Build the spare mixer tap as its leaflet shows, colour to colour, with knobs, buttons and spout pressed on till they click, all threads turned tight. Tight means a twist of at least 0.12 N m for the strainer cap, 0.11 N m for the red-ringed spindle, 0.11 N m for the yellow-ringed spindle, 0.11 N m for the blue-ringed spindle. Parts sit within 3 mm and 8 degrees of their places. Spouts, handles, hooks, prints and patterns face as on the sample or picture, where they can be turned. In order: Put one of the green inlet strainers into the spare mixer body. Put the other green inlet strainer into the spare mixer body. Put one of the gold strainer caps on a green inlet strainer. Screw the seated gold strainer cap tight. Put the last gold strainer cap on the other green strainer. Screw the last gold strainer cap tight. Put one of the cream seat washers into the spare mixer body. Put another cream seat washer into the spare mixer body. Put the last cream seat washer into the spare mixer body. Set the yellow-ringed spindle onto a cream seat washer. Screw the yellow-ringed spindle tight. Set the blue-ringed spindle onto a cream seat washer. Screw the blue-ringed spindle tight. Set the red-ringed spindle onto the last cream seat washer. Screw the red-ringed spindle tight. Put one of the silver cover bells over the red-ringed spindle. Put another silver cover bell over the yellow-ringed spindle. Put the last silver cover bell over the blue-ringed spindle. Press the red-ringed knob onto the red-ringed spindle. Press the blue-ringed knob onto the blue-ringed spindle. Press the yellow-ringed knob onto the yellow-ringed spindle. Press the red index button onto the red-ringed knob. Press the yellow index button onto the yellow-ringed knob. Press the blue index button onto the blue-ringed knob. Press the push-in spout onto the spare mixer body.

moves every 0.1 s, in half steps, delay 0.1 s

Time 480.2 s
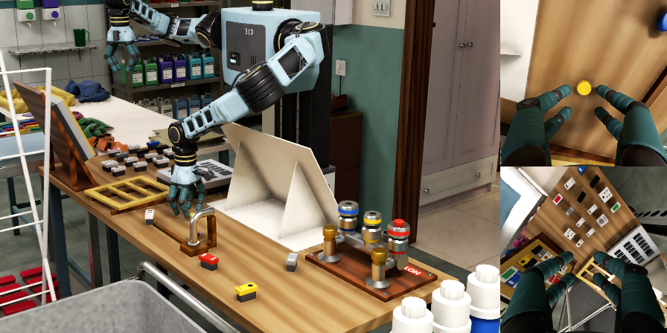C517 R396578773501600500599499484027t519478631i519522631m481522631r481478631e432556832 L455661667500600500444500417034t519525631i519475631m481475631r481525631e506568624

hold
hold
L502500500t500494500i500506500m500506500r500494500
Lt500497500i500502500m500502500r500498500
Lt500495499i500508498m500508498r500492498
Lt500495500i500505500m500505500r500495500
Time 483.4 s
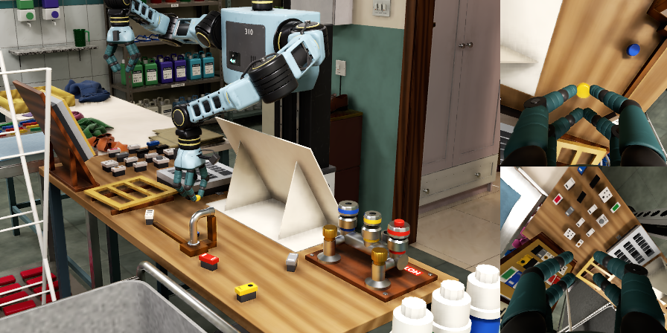C517 R396578773501600500599499484027t519478631i519522631m481522631r481478631e432556833 L459647660500600500453500412014t519515630i519484631m481493627r481506628e514561618

L562436405500458500500
L564434403500456498500
L568438402500456498500
L572440404500456498500
L578448405500456498500
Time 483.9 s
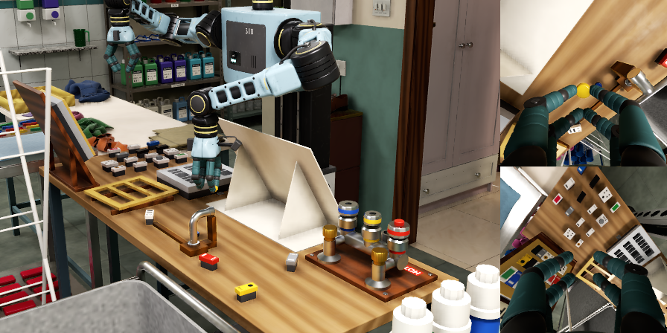C517 R396578773501600500599499484027t519478631i519522631m481522631r481478631e432555833 L471634642499600500479500402014t519515630i519484631m481493627r481506627e537553612

L585454406500456498500
L589462408500458498500
L595468409500458498500
L597470409500456500500
L599470410500456498500
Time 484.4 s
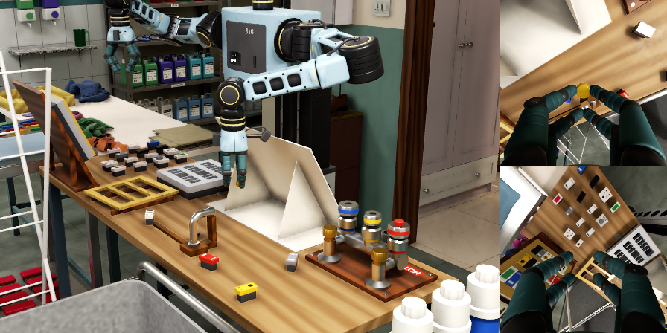C517 R396578773501600500599499484027t519478631i519522631m481522631r481478631e432555833 L491624620500600500515500401014t519515630i519484631m481493627r481506627e563550616

L597470411500456498500
L597470411500456498500
L598472413500456498500e563510548
L602476416498456498500
L605482424498456498500
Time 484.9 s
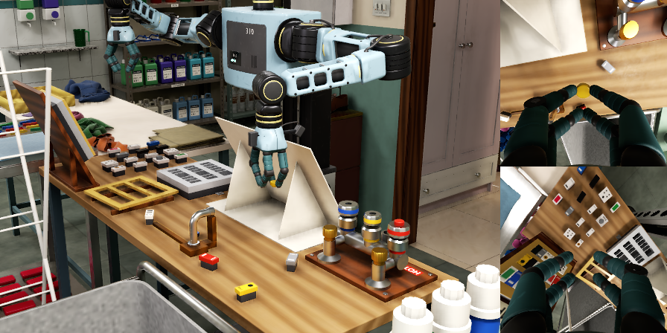C517 R396578773501600500599499484027t519478631i519522631m481522631r481478631e432555832 L512618601499600501546501411014t519515630i519484631m481493627r481506628e582550626

L613490435500456498500
L620498448500456498500
L626506457500458498500e547510554
L629512465498458498500e546514559
L629516471498458498500
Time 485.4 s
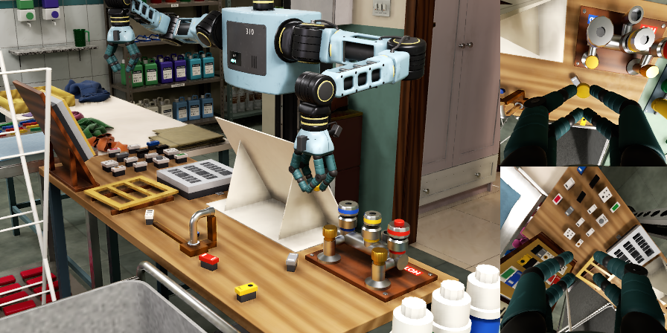C517 R396578773501600500599499484027t519478631i519522631m481522631r481478631e432555832 L534616589499600501570501428014t519515630i519484631m481493627r481506628e593553637

L626520476500458498500
L618524477500460498500
L598524479500466498500
L577526484500474498500
L549522490500484498500e506508511
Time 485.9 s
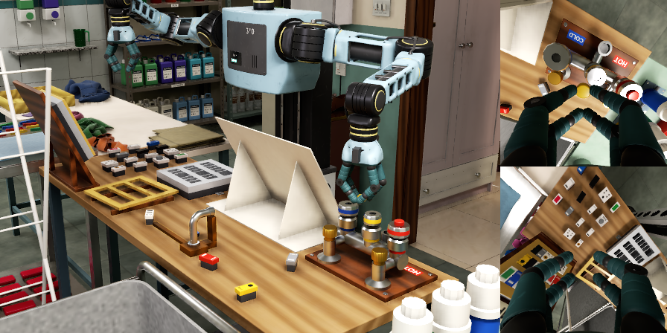C517 R396578773500600500599499484027t519478631i519522631m481522631r481478631e432555832 L560621583500600501588501452014t519515630i519484631m481493627r481506628e600554647

L528518496t500491497i500518492
L510510499498496500500
hold
L500500502
L500500502
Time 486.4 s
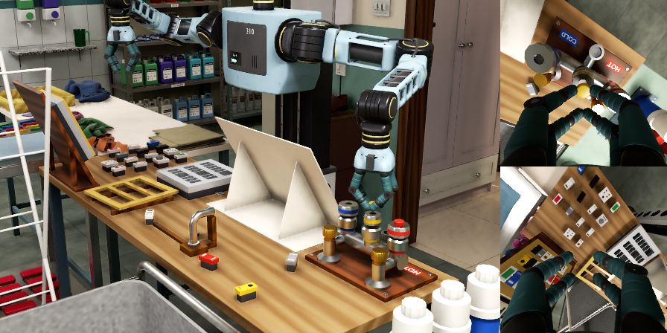C517 R396578773500600500599500484027t519478631i519522631m481522631r481478631e432555832 L566624581500600500591500459014t519515631i519484630m481493627r481506627e600555648

hold
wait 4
L499498504
hold
hold
hold
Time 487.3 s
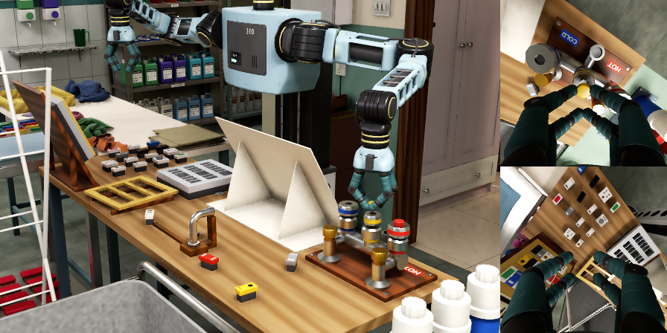C517 R396578773500600500599500484027t519478631i519522631m481522631r481478631e432555832 L566625582500600500591500459014t519515631i519485630m481493627r481506627e600555649

hold
L501502504
L501506504
L501512506
L503516506
L502516504
L500514500
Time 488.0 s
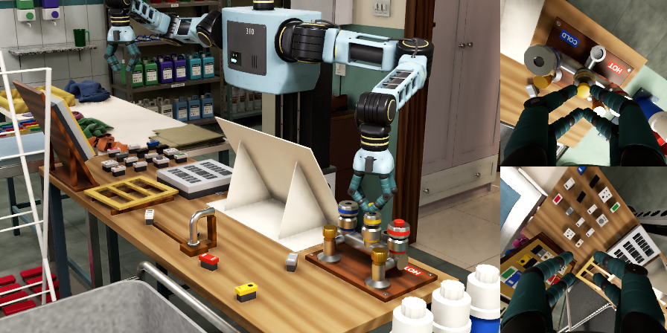C517 R396578773500600500599500484027t519478631i519522631m481522631r481478631e432555832 L566626582500600500591500459014t519515631i519485630m481493627r481506627e600555649

L500510500
L500506500
L500502500
hold
hold
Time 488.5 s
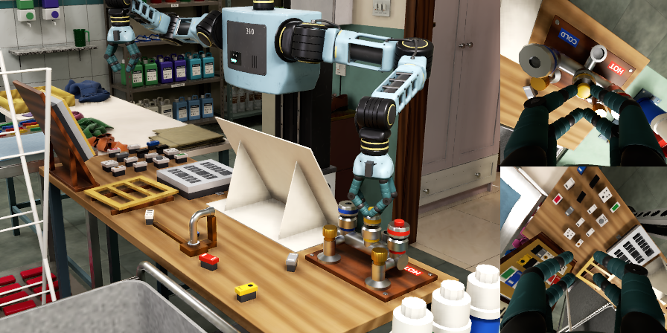C517 R396578773500600500599500484027t519478631i519522631m481522631r481478631e432555832 L566628582500600500591500459014t519515631i519485630m481493627r481506627e600555648

Lt500495499i500509497m500503499r500497499
Lt500499500i500499500m500500501r500501500
Lt500502500i500498500m500498500r500502500
Lt500504500i500496500m500496500r500504500
Lt500506500i500494500m500491501r500509501
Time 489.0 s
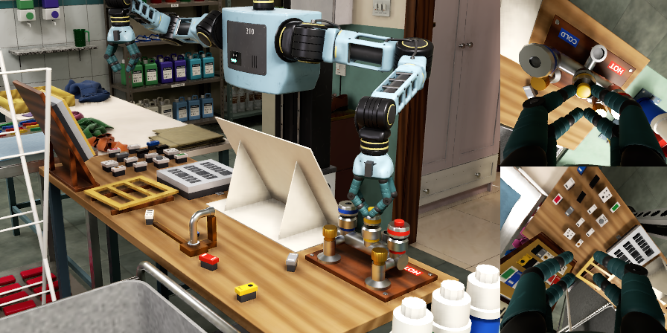C517 R396578773500600500599500484027t519478631i519522631m481522631r481478631e432555832 L566628582500600500591500459018t519517631i519483630m481492628r481507628e600555648

Lt500507500i500493500m500489502r500511502
Lt500507500i500497500m500490502r500511502
Lt500502500m500493502r500508502
L502494500t500499500m500495501
L500484500m500497501r500503501
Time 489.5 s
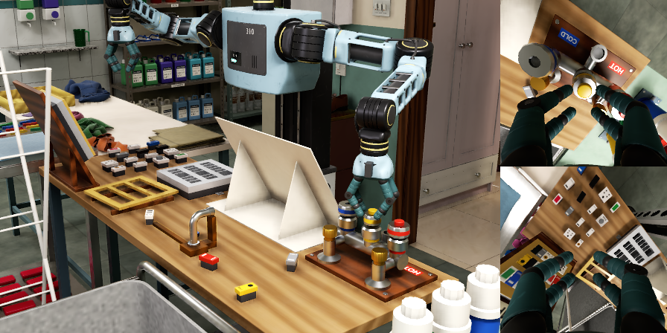C517 R396578773500600500599500484027t519478631i519522631m481522631r481478631e432555832 L566629582500600500591500459031t519524631i519477630m481481630r481519630e600555648

L500482498t500489500i500510501m500509501r500491501
L500486500t500488500
Lt500492500i500508500m500507500r500493500
Lt500493497i500511496m500511496r500489496
Lt500498500i500503500m500502500r500498500
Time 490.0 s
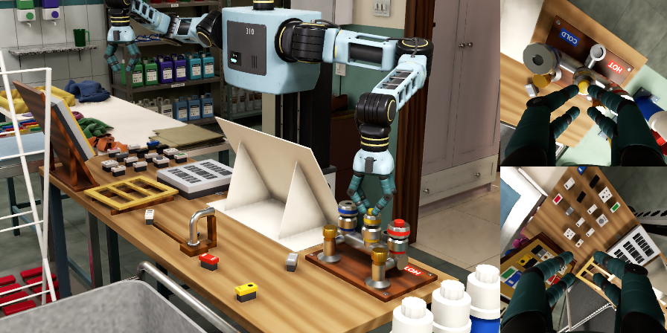C517 R396578773500600500599500484027t519478631i519522631m481522631r481478631e432555832 L566626582500600500591500459010t519513631i519486631m481487631r481513631e600555648

Lt500493497i500511495m500512495r500489495
Lt500488495i500518491m500519491r500482491
Lt500502501i500498501m500498501r500502501
L500500502t500504502
L500504502i500494503m500494502r500505502
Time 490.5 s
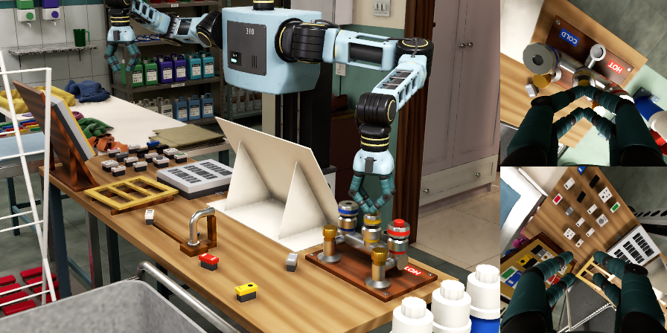C517 R396578773500600500599500484027t519478631i519522631m481522631r481478631e432555832 L566626582500600500591500459000t519508629i519494629m481493629r481507629e600555648

L500508502m500497501
L502512502
L502516502
L502522504t500499500i500503499m500503499r500497499
L502526502t500496499i500508497m500508497r500492497
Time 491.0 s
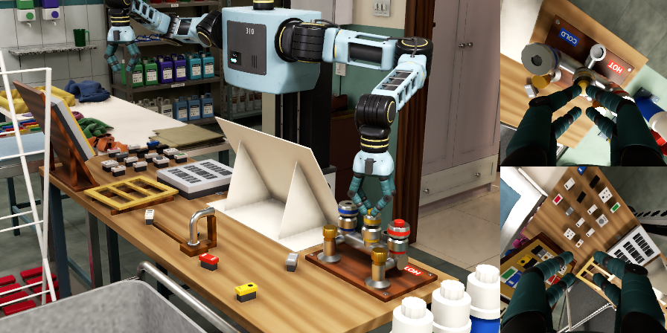C517 R396578773500600500599499484027t519478631i519522631m481522631r481478631e432555832 L566627582500600500591500459004t519510630i519490630m481489631r481511630e600555648

L502528502t500492497i500513494m500513494r500487494
Lt500489496i500516493m500515493r500485493
Lt500488496i500517492m500514493r500486493
Lt500487495i500519491m500516492r500484492
L502526502500500502500t500486495i500520490m500516491r500484491
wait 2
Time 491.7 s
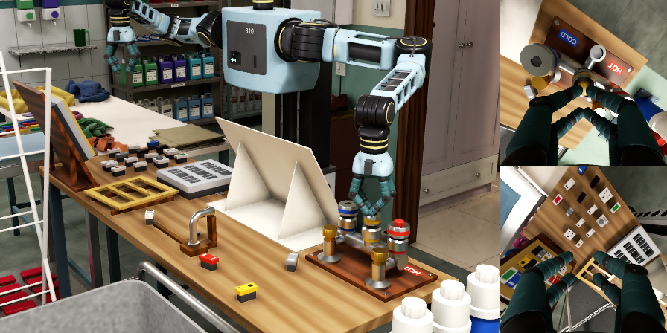C517 R396578774501600500599499484027t519478631i519522631m481522631r481478631e432555832 L566627582501600500591499459003t518511629i519491629m481495629r481506629e600554647

L502522502t501487495i500519491m500515492r500485492
L502518500
L502512500t500488496i500518492m500514493r500486493e503508506
L502506500e503506506
L500502500e503506506
L500500500i500517492m500513493r500487493e503502506
L500500500t500494497i500510495m500506496r500493496
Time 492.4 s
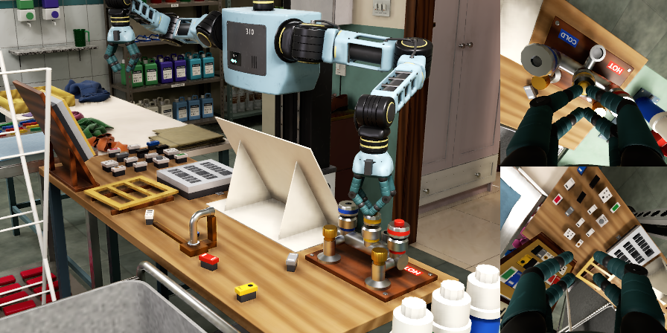C517 R396578773501600500599499484027t519478631i519522631m481522631r481478631e432555832 L566627582501600501591500459003t518510630i519491630m481495629r481506629e600555647

L500500500t500503500i500498499m500494500r500506500
Lt500510501i500489501m500486502r500514502
Lt500511501i500487501m500485502r500515502
Lt500510501r500511502
Lt500504501i500494501m500494501
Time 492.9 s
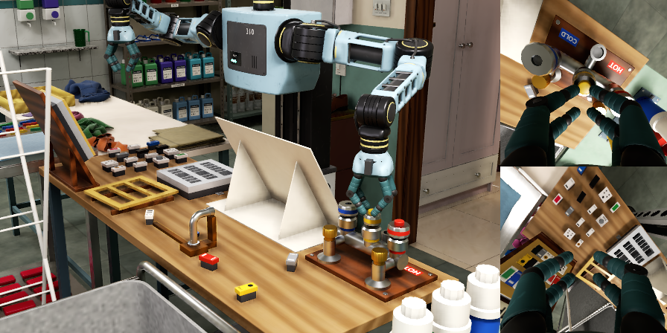C517 R396578773500600500599500484027t519478631i519522631m481522631r481478631e432555832 L566627582500600500591500459017t518517631i519484630m481485630r481515630e600555648

Li500498500
hold
L500504502
L500508502t500494499i500505500m500505500r500496500
L502508502
L502506502t500494500r500496500
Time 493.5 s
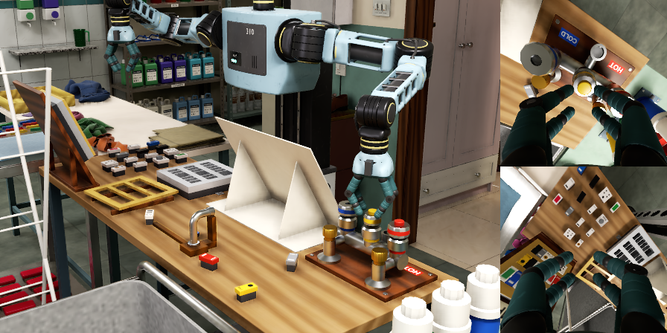C517 R396578773500600500599500484027t519478631i519522631m481522631r481478631e432555832 L566628582500600500591500459025t518521631i519479631m481480631r481520631e600555648

Lt501500500i500505500m500505500r500496500
Lt500498499i500503499m500503499r500497499
Lt500494497i500510496m500509496r500491496
Lt500488495i500516493m500515493r500485493
Lt500488495i500517492m500515493r500485493
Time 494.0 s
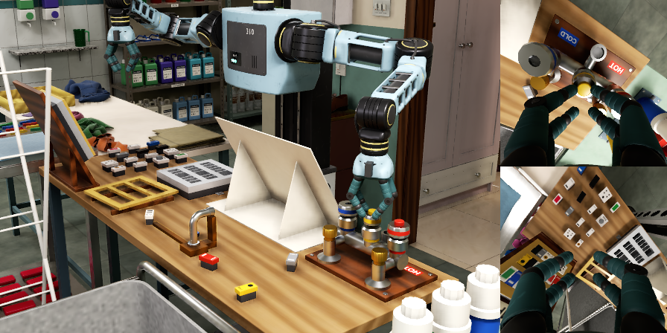C517 R396578773500600500599500484027t519478631i519522631m481522631r481478631e432555832 L566628582500600500591500459016t518517630i519484631m481487630r481514630e600555648

L500498500t500488496i500517493m500511495r500489495
L500496500i500517493r500492497
L500492500
Lt500491498i500513495m500504499r500496499
Lt500496499i500507498m500498501r500502501
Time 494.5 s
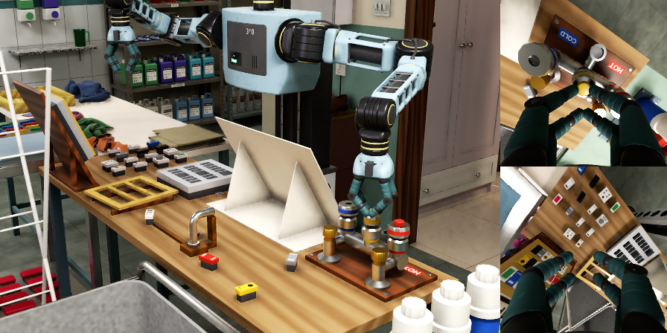C517 R396578773500600500599500484027t519478631i519522631m481522631r481478631e432555832 L566628582500600500591500459013t518515630i519485630m481494627r481506627e600555648

Lt500498500i500504499m500500501r500501501
Lt500498500i500504499m500502500r500499500
Lt500497499i500506498m500504499r500497499
Lt500496498i500507497m500505498r500495498
Lt500497499i500506498m500504499r500496499
Lt500498500i500504499m500501500r500498500
Lt500499500i500503499r500499500
Li500502499m500499500r500501500
Lt500502500i500498500m500496501r500504501
Lt500508501i500491501m500489502r500510502
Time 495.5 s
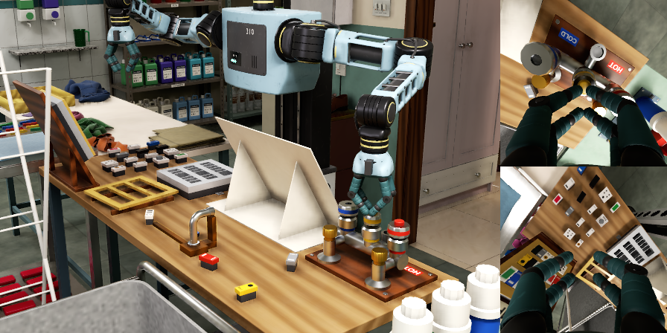C517 R396578773500600500599499484027t519478631i519522631m481522631r481478631e432555832 L566627582500600500591500459003t518511629i519491629m481493629r481508629e600555648

Lt500512502i500487502m500485502r500514502
Lt500512502i500487502m500487502r500513502
hold
Lt500503500
hold
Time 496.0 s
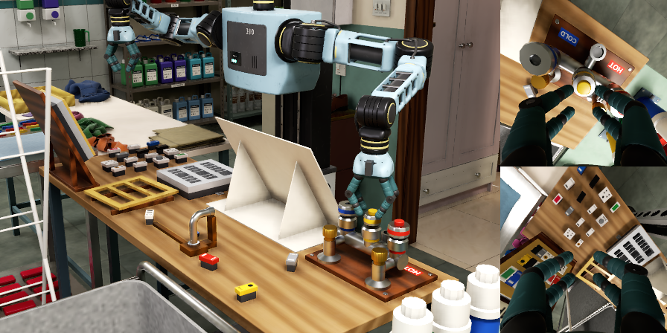C517 R396578773500600500599500484027t519478631i519522631m481522631r481478631e432555832 L566628582500600500591500459030t518523631i519477631m481478631r481522631e600555648

L500498502
L500490502
L498482502500502500500
L487468506500510500500
L471458508500522500500
L445454513500540500500e495498491
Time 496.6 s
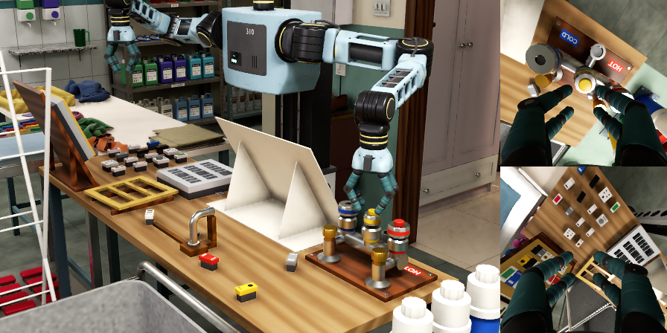C517 R396578773500600500599500484027t519478631i519522631m481522631r481478631e432555832 L564624582500600500590500456030t518524631i519477631m481478631r481523631e600555648

L422456518500556500500t500501500i500498500m500497500r500502500e487498477
L398468523500570500500e479498466
L381480528500578500500t500501500m500498500e472494455
L371490529500584500500e460492443
L367496533502586502500e454490437
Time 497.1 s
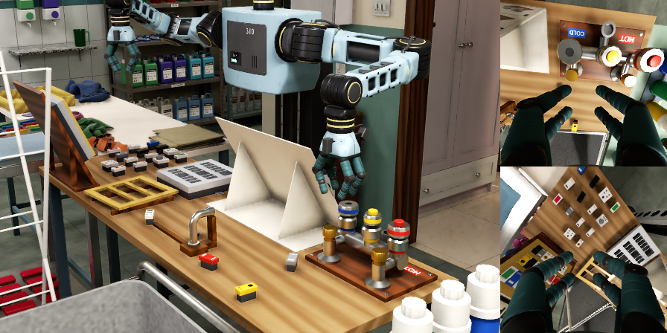C517 R396578773500600500599500484027t519478631i519522631m481522631r481478631e432555832 L545617586500600500561499421033t518525631i519475631m481475631r481525631e597554643

L370500539502586502500e448492438
L375504549502586502500
L383508560500586502500
L390514573500586502500
L398520584500586502500
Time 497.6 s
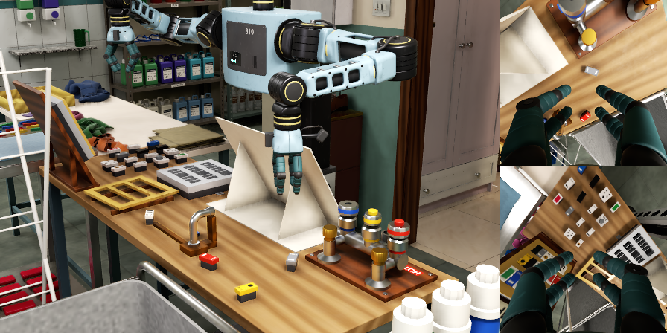C517 R396578773500600500599500484027t519478631i519522631m481522631r481478631e432555832 L517618595501600500501500400033t518525631i519475631m481475631r481525631e586552630

L403524593500586502500
L406526597500586502500
L406526599500586502500
L406526599502584502500
L406528599502586502500e396498457
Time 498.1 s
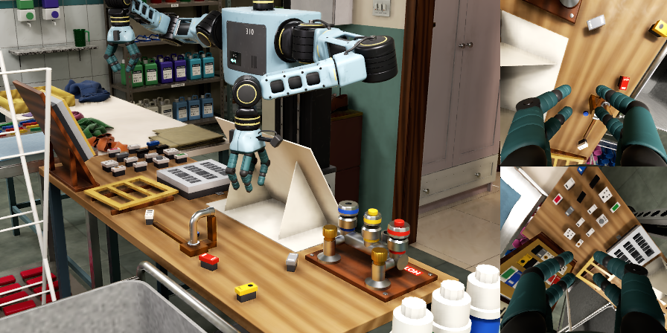C517 R396578773500600500599500484027t519478631i519522631m481522631r481478631e432555832 L496623615501600499440500420033t518525631i519475631m481475631r481525631e572550620

L408530597502586502500e384494463
L409534592500586502500e378500474
L412544586500584502500e375508482
L417560577502584502500
L431578557502586502500
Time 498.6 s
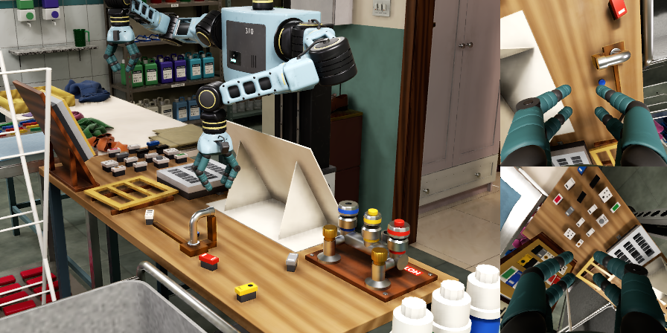C517 R396578773500600500599500484027t519478631i519522631m481522631r481478631e432555832 L476631635501600500404501472033t518525631i519475631m481475631r481525631e547550612

L444588536500584502500
L461590511501578504500
L477580493501568504500
L491562479500550502500
L501542476500534502500
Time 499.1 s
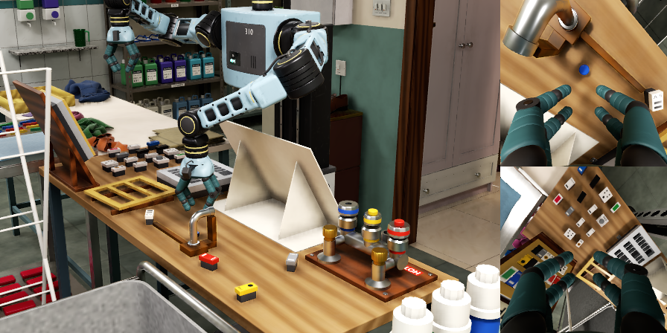C517 R396578773501600500599499484027t519478631i519522631m481522631r481478631e432556833 L465649641501600500405501530034t518525631i519475631m481475631r481525631e528557614

L504522481500518502500
hold
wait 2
L502500500
hold
hold
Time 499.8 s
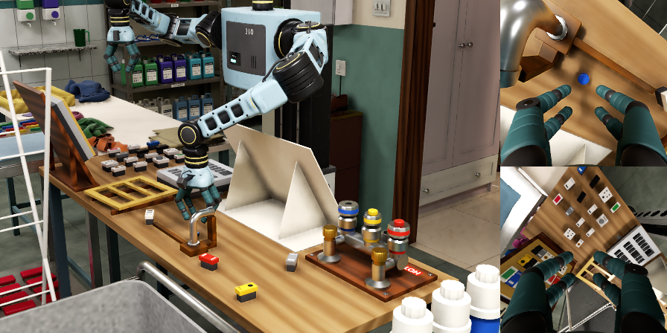C517 R396578773501600500599499484027t519478631i519522631m481522631r481478631e432556833 L465653638500600500409500541034t518525631i519475631m481475631r481525631e527559614

hold
hold
L504500499
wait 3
L502510498
L502524498
L501542496e485514506
L502550498
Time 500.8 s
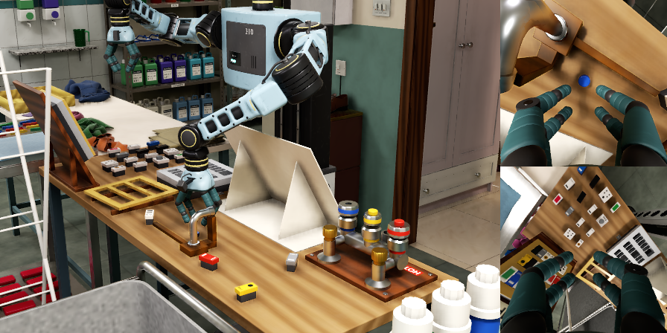C517 R396578773501600500599499484027t519478631i519522631m481522631r481478631e432556832 L465655637500600500409500541034t518525631i519475631m481475631r481525631e527560614

L502544498
L502530500498500502500
hold
hold
hold
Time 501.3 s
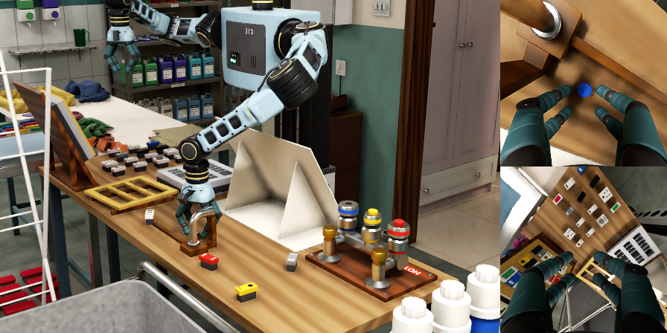C517 R396578773501600500599499484027t519478631i519522631m481522631r481478631e432555833 L465663637500600500409500541034t518525631i519475631m481475631r481525631e524564616

Lt500494500i500506500m500506500r500494500
L502500500t500497500i500502500m500503500r500498500
Lt500495499i500508498m500508498r500492498
Lt500495500i500505500m500506500r500495500
Lr500495500
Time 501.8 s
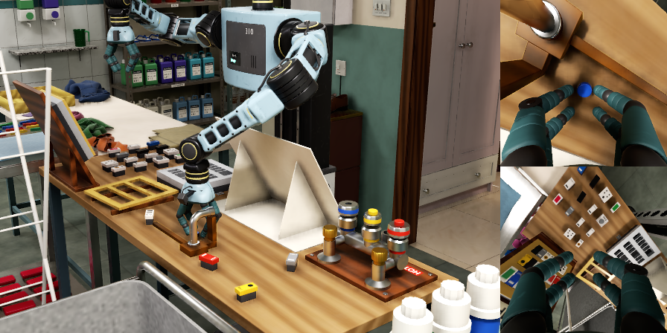C517 R396578773501600500599499484027t519478631i519522631m481522631r481478631e432555833 L465663637500600500409500541024t518520631i519480630m481480631r481520631e524564616

Lt500496501i500503501m500504501r500497501
Lt500496500i500504500m500503500r500496500
Lt500498499i500502499r500498499
Lt500495498i500508497m500508497r500493497
Lt500491496i500514494m500513494r500488495
Lt500490496i500516494m500514494r500487495
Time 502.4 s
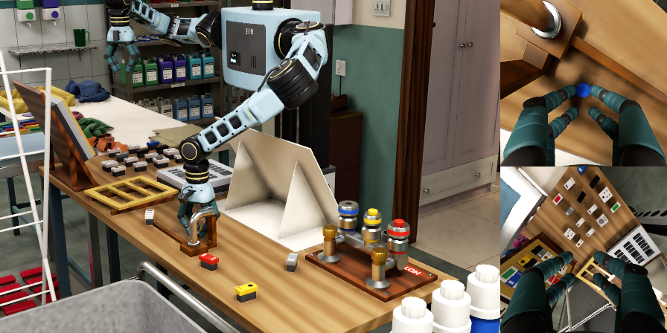C517 R396578773501600500599499484027t519478631i519522631m481522631r481478631e432555833 L465663637500600500409500541017t518516631i519482631m481485631r481515631e524564616

L502496500t500489496i500516494m500511495r500489496
L502492500i500516494
L502482500
L502470500
L502458500
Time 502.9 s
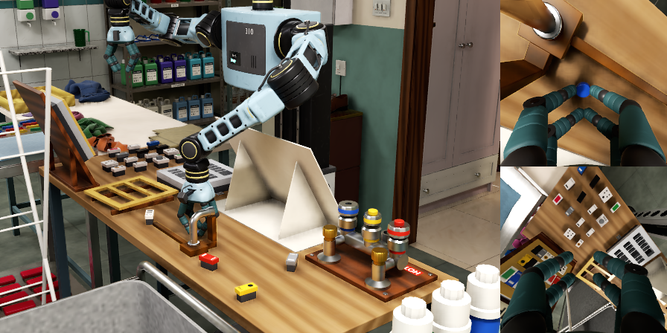C517 R396578773501600500599499484027t519478631i519522631m481522631r481478631e432555833 L465662637500600500409500541015t518515630i519484630m481495627r481507628e525563615

L504452501
L502454500
L502464502
L502478500
hold
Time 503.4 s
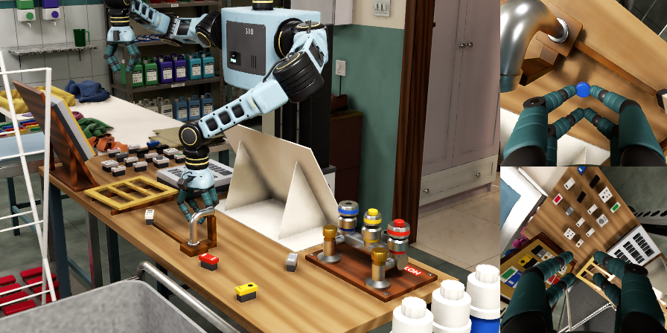C517 R396578773501600500599499484027t519478631i519522631m481522631r481478631e432555833 L465653637499600500409500541015t518515630i519484630m481495627r481507628e527559614

hold
hold
L501490508500498500500
L500478516500494500500
L507456519500488500500
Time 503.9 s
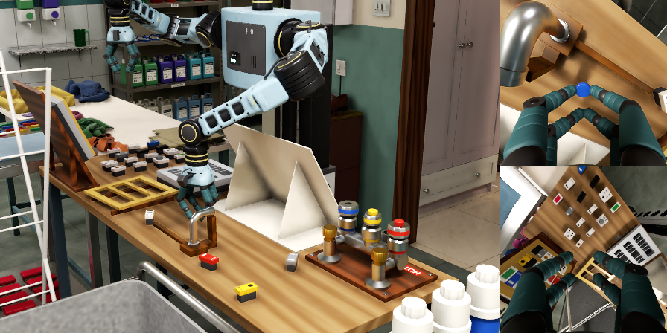C517 R396578773501600500599499484027t519478631i519522631m481522631r481478631e432555833 L465651638500600500408500540015t518515630i519484630m481495627r481507628e528559614

L516438514500482500500
L532420498500474500500
L548410480502470500500e567460491
L567414457502468498500
L581424439502468498500
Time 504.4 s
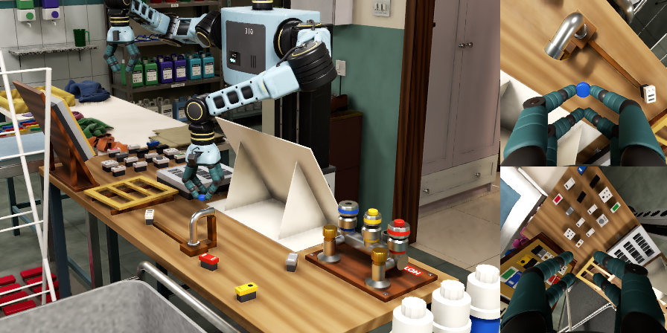C517 R396578773501600500599499484027t519478631i519522631m481522631r481478631e432555833 L469638639499600500404500527015t518515630i519484630m481495627r481507628e535553612

L593440423500468498500
L598452413500466500500
L603462408500466498500
L603466406500466498500
L603468406500468498500
